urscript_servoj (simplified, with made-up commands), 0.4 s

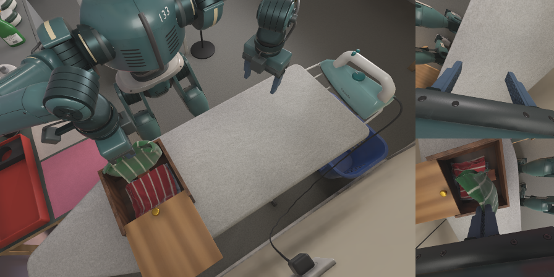R joints 117 45 -88 102 -66 105 -27, 412 -191 358, 0 1 -100, -100 2 0, 4. L joints 134 50 -117 116 118 -87 -14, 381 211 295, 0 1 -100, 95 30 0, 80. Torso joints 355. Base. Camera 688 -120 813, -40 19 -90, 52 85 -6
right: servoj([2.0431, 0.7822, -1.5412, 1.7867, -1.1492, 1.8411, -0.4774])
right: rq_move(247)
left: servoj([2.3456, 0.8773, -2.0498, 2.0229, 2.0583, -1.5142, -0.2508])
left: rq_move(69)
set_torso([0.355])
set_base([0.000, 0.000, 0.0000])

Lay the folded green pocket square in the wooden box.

right: servoj([2.0430, 0.7777, -1.5418, 1.7841, -1.1497, 1.8412, -0.4759])
right: rq_move(244)
left: servoj([2.3445, 0.8803, -2.0509, 2.0217, 2.0570, -1.5141, -0.2545])
left: rq_move(68)
set_base([-0.005, -0.026, -0.0006])
